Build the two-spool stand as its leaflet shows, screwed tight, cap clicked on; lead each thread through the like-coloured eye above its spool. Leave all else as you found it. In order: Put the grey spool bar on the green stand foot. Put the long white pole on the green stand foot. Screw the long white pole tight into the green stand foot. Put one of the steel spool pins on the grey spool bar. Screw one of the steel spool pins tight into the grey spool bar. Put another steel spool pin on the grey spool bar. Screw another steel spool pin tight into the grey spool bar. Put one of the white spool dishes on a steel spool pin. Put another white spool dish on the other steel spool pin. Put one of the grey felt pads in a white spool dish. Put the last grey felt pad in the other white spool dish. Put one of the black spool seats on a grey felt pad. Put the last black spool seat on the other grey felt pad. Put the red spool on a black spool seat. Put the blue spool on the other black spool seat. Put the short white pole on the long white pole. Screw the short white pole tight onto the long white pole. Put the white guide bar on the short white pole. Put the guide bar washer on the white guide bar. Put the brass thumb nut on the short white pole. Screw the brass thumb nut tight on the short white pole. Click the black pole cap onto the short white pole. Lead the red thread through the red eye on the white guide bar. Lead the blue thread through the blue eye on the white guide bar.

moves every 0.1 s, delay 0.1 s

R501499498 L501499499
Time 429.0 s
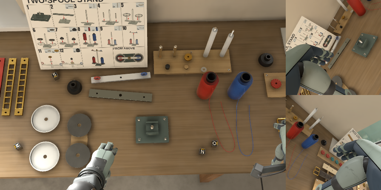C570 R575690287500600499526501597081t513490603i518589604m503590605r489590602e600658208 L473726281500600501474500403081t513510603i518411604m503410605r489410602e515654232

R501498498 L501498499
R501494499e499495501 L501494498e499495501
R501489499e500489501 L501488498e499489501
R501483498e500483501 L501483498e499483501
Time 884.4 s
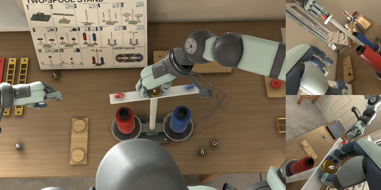C570 R505694323501600499400501493022t513522604i520556605m505557605r492535548e592628301 L434716324542590511412543479023t514486591i514436591m505464562r492466555e379672250

R501499499501557501500
R501499499500555500500e463468488
R501499499500555500500
R501499499500555500500
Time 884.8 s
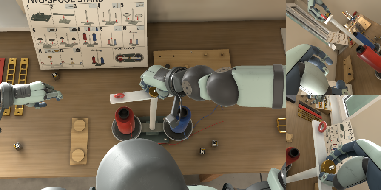C570 R505694323501600499428501569022t513522604i520556605m505557605r491536547e585618295 L434715325541590511412543479023t514486591i514436591m505464562r492466555e379672251

R501499499500555500500
R501499499500556500500e429486483
R501499499501551500500t500512497i499494499m500493498
R502499499501531501500t500503500i500499500m500498500
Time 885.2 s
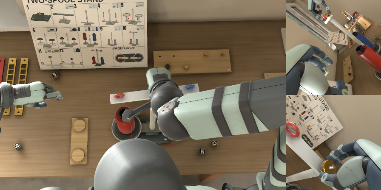C570 R505694323501600499509501600022t513522604i520556605m505557605r491536547e551606286 L433716325542590511412543479023t514486591i514436591m505464562r492466555e379672251

R502499499500511501500t501500500i500501500m500501500
Rt501499500
R502500498500492500500i500501500
R501500498500471500500t500500499i500501500m500501500
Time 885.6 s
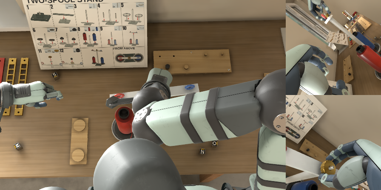C570 R505694323500600499527501596026t513520605i520557605m505558606r491536547e549606285 L434716325541590511412543479023t514486591i514436591m505464562r492466555e379672251

R501499499500453500500t500497500i500504500m500504500
R503499499500446500500t500496500i500504500e568515520
R503499499500445501500t500497500
R502499500500445501500i500501500r500499503
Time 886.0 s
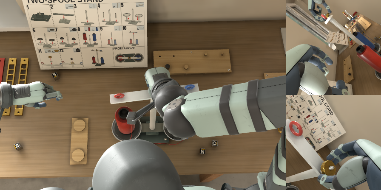C570 R505694323501600499470501595031t513518604i520561605m505561605r491536547e568609289 L433715325542590511412543479023t514486591i514436591m505464562r492466555e379672251

R501499500501445500500r501498505
R500499499501444500500t499500500r501498506
R500499499501443500500r500499505e522530515
R501500499500442500500
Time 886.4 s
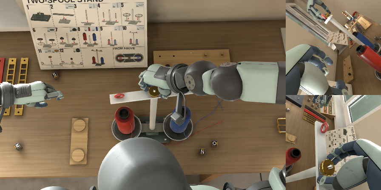C570 R505694323501600499411501545033t513516604i520562605m505562605r492534552e591622296 L434716325541590511412543479023t514486591i514436591m505464562r492466555e379672251

R501500499500442500500r500500502
R501500499501442500500
R501500499501442500500
R501500498500443500500
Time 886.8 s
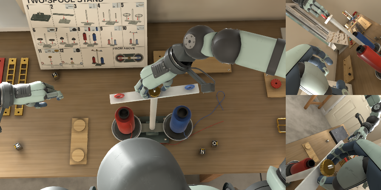C570 R505694323501600500411501454033t512516604i520562605m505562605r492534555e583626304 L434716325541590511412543479023t514486591i514436591m505464562r492466555e379672251

R501500498500443500500t500501500i500498500m500498500
R501500498500443500500t500504500i500495500m500495500
R501499498500446500500i500495500m500495500
R502499498500466500500t500504500i500494500m500495500
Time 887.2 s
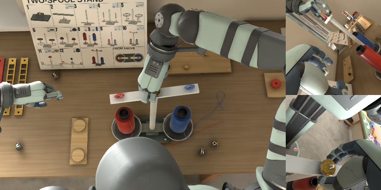C570 R505694323500600500465500406031t513517604i520560605m505561605r492534555e564621305 L434716325541590511412543479023t514486591i514436591m505464562r492466555e379672250

Rt500504501i499500500m500501500
R504500499500498500500t501500500i500498499m500499499
R503500499t501508498i499495498m500496498r500500499
Rt502515496i499491498m500491497r500500498
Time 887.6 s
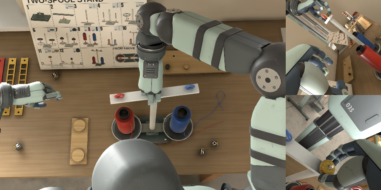C570 R505694323500600499495499400026t512520605i520558606m505558605r492534555e553619302 L433715325541590511412543479023t514486591i514436591m505464562r492466555e379672251

Rt502519494i499490497m500490496
Rt501518495m500490497r500500498
Rt500516496i499491498m500491498r500500498
R501499499500504500500t499514496i499492498m499492498r500500498
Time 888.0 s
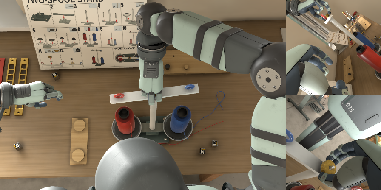C570 R505694323501600499495499400022t514521604i520556605m506557605r492534553e553619302 L434716325541590511412543479023t514486591i514436591m505464562r492466555e379672251

R501499499500523500500t499513497i499493499m499493498r500500498
R501499499500544500500r500500498
R502499499500555501500t500515496i498492498m500492497r500500498e567522511
R502499500500558501500t500517495m500491497r500500498
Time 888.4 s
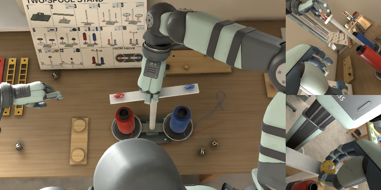C570 R505694323501600499463500407023t513521604i521556605m505556605r492534551e564621304 L433716325542590511412543479023t514486591i514436591m505464562r492466555e379672251

R501499500500558500500t501519494i498491497m500490496r500501498
R500499500500558500500
R501498500500557500500i499490497r500501499
R501498500500557500500r500501499e522498486
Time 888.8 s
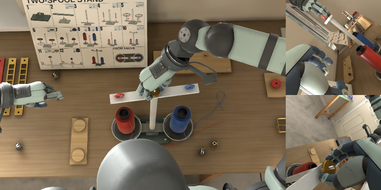C570 R505694323501600499406501465022t513522604i520556605m505557605r492534548e588628303 L434715324541590511412543479023t514486591i514436591m505464562r492466555e379672250

R501499500500557501500
R501498500501557501500
R501498499501556500500
R501499499500555500500
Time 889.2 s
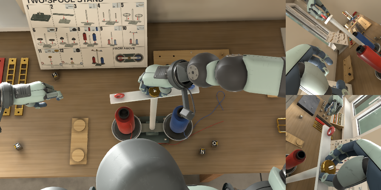C570 R505694323501600499411501546022t513522604i521556605m505557605r492535547e592624297 L434716325541590511412543479023t514486591i514436591m505464562r492466555e379672251

R501499499500555500500t500515496i498492498m500491497r500501499e439465486
R501499499500555500500t500512496i498494498m500492497
R501499499500556500500
R502499499500556500500t501511498i499495499m500493498
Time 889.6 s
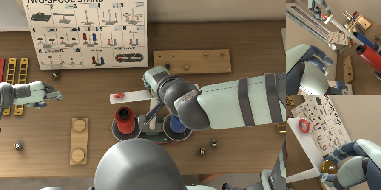C570 R505694323501600499470501596022t512521604i521556605m506557605r492536547e568610291 L433716325541590511412543479023t514486591i514436591m505464562r492466555e379672251

R502499499500540500500t500505499i500498499m500497499
R502499498500518500500t500501500i501500500m500501500
Rt501500500i500501500
R503500498500498501500t501499500i500501500m500501500
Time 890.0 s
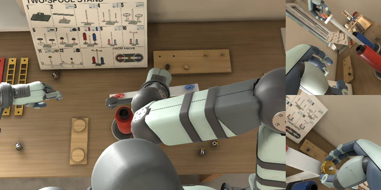C570 R505694323501600499527501596025t512520604i521556605m506558606r492536546e548607286 L433716325542590511412543479023t514486591i514436591m505464562r492466555e379672251

R502500499500480500500i500501500e521502507
R501500499500458500500t499498500i500502500m500502500
R501499499500447501500t499496500i500505500m500504500
R503499499500445501500m500504500
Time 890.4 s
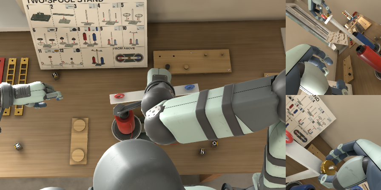C570 R505694323501600499497501600027t513519604i521558605m506559606r492536546e558607288 L433716325542590511412543479023t514486591i514436591m505464562r492466555e379672251

R503499499501445500500t500498500m500502500r500499502e568532521
R501499500501446500500i499501500r500498505
R500499500500445500500t501501500r500498506
R500499499500443500500r500498505
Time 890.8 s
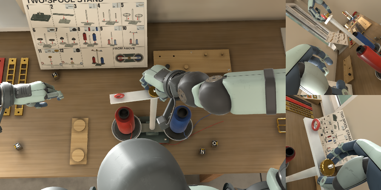C570 R505694323501600499420501561034t512516604i521562605m506563606r492535550e590622297 L434715325541590511412543479023t514486591i514436591m505464562r492466555e379672251

R501499499501442501500r500499504
R501500499501442501500r500500503
R502500499500442500500e479507518
R501500499500442500500
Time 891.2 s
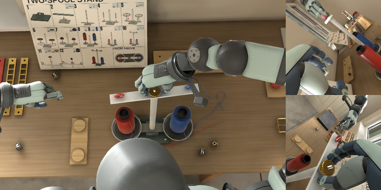C570 R505694323501600500402501481033t513517604i520562605m506563606r492534555e589629303 L434716325541590511412543479023t514486591i514436591m505464562r492466555e379672250

R500500499500443500500
R500500498500443500500m500499499
R501499497500442500500t500504500i500496500m500495499
R501499497500442500500t500505500i500495500m500494500
